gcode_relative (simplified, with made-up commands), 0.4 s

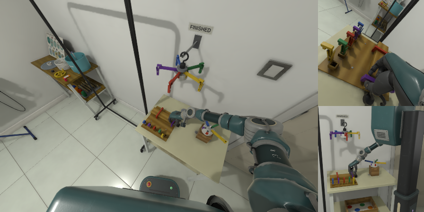R 528 -45 46, -9 7 -99, 45 89 2, 9, tips 15 30 124, 15 64 126, 7 44 74, -10 40 66, -21 39 60. Base. Camera 128 6 787, 60 8 -80, 13 -99 0

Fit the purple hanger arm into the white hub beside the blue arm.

G91 G1 X0.1 Y0.5 Z-1.9 A0.0 B0.0 C0.0 S0.0
M100 (thumb) 0.1 3.8 0.1
M100 (index) 1.0 -6.3 0.1
